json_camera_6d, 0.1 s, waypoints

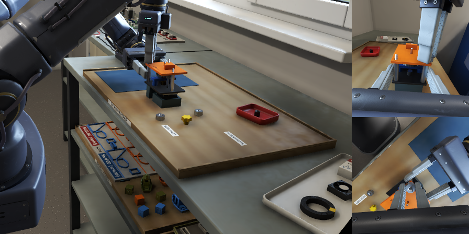R -67 -154 1079, -9 92 39, 13 -37 92, 19. L -47 -118 1112, 44 50 -75, -89 11 -45, 65. Camera 405, 8 -92 -39
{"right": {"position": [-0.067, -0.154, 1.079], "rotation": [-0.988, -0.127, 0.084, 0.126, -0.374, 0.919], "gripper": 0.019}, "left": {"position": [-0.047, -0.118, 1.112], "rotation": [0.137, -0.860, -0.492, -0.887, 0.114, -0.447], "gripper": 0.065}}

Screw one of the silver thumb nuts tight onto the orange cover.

{"right": {"position": [-0.066, -0.155, 1.079], "rotation": [-0.645, -0.342, 0.683, 0.759, -0.192, 0.622], "gripper": 0.000}, "left": {"position": [-0.047, -0.116, 1.112], "rotation": [0.141, -0.858, -0.494, -0.890, 0.109, -0.444], "gripper": 0.055}}
